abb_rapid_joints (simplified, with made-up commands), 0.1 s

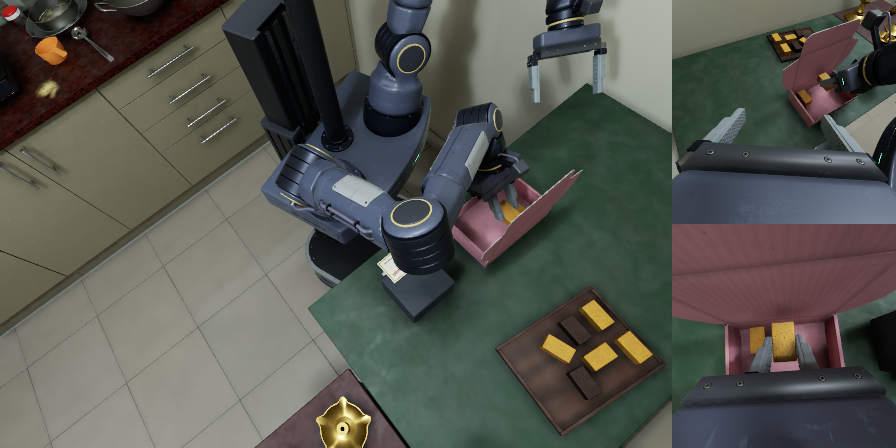R joints 2 61 59 114 83 -88 121, 439 -12 97, 51 -19 -84, -34 -94 1, 31. L joints 49 4 30 116 39 47 77, 436 225 223, 46 -62 -64, -80 -59 0, 110. Torso joints 529. Base. Camera 464 -471 931, -37 26 -89, 82 54 -18
T_ROB_R: MoveAbsJ [1.7,61.0,58.7,114.0,82.6,-88.5,120.9], v10, fine, tool0;
T_ROB_R: g_MoveTo 31.4;
T_ROB_L: MoveAbsJ [49.3,3.7,29.8,116.2,39.2,47.3,77.3], v10, fine, tool0;
T_ROB_L: g_MoveTo 110.0;
Set_torso [528.9];
Set_base [0.0,0.0,0.0];

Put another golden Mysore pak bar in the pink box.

T_ROB_R: MoveAbsJ [1.6,61.4,58.7,113.5,82.1,-88.0,120.4], v60, fine, tool0;
T_ROB_R: g_MoveTo 28.7;
T_ROB_L: MoveAbsJ [49.3,3.7,29.8,116.2,39.2,47.4,77.3], v10, fine, tool0;
